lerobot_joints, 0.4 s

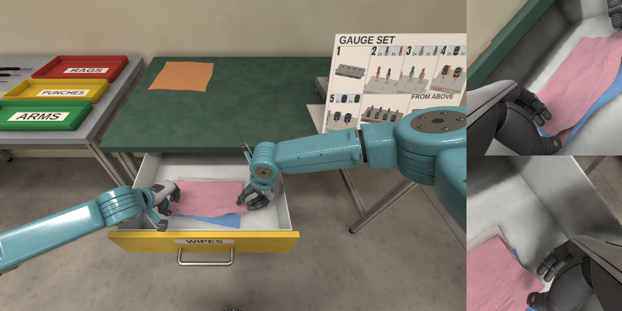R joints 91 16 -117 87 82 -60 156, 468 -39 739, -10 60 -80, 13 -79 -60, 29, tips 15 25 124, 22 69 125, 4 69 125. L joints 39 50 -63 115 19 -57 53, 461 192 738, 2 -1 -100, -97 26 -2, 29, tips 15 -25 124, 21 -69 125, 4 -69 125. Torso joints 259. Base. Head 0 49. Camera 166 0 1311, 66 0 -75, 0 -100 0
{"right_j1.pos": 90.7, "right_j2.pos": 16.2, "right_j3.pos": -117.0, "right_j4.pos": 87.2, "right_j5.pos": 82.0, "right_j6.pos": -60.3, "right_j7.pos": 155.6, "right_grip.pos": 30, "right_thumb_x.pos": 14.6, "right_thumb_y.pos": 24.9, "right_thumb_z.pos": 124.3, "right_index_x.pos": 21.6, "right_index_y.pos": 68.8, "right_index_z.pos": 124.9, "right_middle_x.pos": 4.0, "right_middle_y.pos": 69.0, "right_middle_z.pos": 125.3, "left_j1.pos": 39.3, "left_j2.pos": 50.4, "left_j3.pos": -63.3, "left_j4.pos": 114.9, "left_j5.pos": 18.9, "left_j6.pos": -57.5, "left_j7.pos": 53.1, "left_grip.pos": 31, "left_thumb_x.pos": 15.3, "left_thumb_y.pos": -24.8, "left_thumb_z.pos": 124.3, "left_index_x.pos": 20.7, "left_index_y.pos": -69.2, "left_index_z.pos": 125.4, "left_middle_x.pos": 3.9, "left_middle_y.pos": -69.2, "left_middle_z.pos": 125.5, "t1.pos": 259.5, "forward.pos": 0.0, "left.pos": 0.0, "turn_left.pos": 0.0, "pan.pos": 0.0, "tilt.pos": 48.7}

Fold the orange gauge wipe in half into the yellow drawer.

{"right_j1.pos": 92.6, "right_j2.pos": 19.9, "right_j3.pos": -116.7, "right_j4.pos": 91.0, "right_j5.pos": 82.1, "right_j6.pos": -61.2, "right_j7.pos": 155.0, "right_grip.pos": 31, "right_thumb_x.pos": 14.7, "right_thumb_y.pos": 24.5, "right_thumb_z.pos": 124.4, "right_index_x.pos": 21.6, "right_index_y.pos": 69.0, "right_index_z.pos": 124.9, "right_middle_x.pos": 4.0, "right_middle_y.pos": 69.8, "right_middle_z.pos": 125.3, "left_j1.pos": 40.0, "left_j2.pos": 53.0, "left_j3.pos": -62.3, "left_j4.pos": 118.0, "left_j5.pos": 21.2, "left_j6.pos": -58.6, "left_j7.pos": 52.7, "left_grip.pos": 31, "left_thumb_x.pos": 15.4, "left_thumb_y.pos": -24.5, "left_thumb_z.pos": 124.4, "left_index_x.pos": 20.7, "left_index_y.pos": -69.3, "left_index_z.pos": 125.4, "left_middle_x.pos": 3.9, "left_middle_y.pos": -69.3, "left_middle_z.pos": 125.5, "t1.pos": 259.5, "forward.pos": 0.0, "left.pos": 0.0, "turn_left.pos": 0.0, "pan.pos": 0.0, "tilt.pos": 48.7}
